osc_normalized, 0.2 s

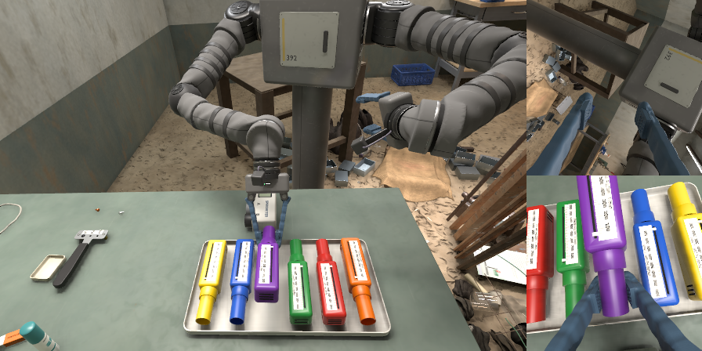R 644 48 62, 54 18 -82, 33 -94 1, 19. L 386 217 287, -84 -42 -34, -19 -37 91, 58. Camera 1073 225 609, -74 -31 -60, -35 94 -6

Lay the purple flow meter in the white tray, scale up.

[-0.006, -0.001, -0.117, -0.001, 0.002, 0.014, 0.85, 0.000, 0.000, 0.000, 0.000, 0.000, 0.000, 0.06]
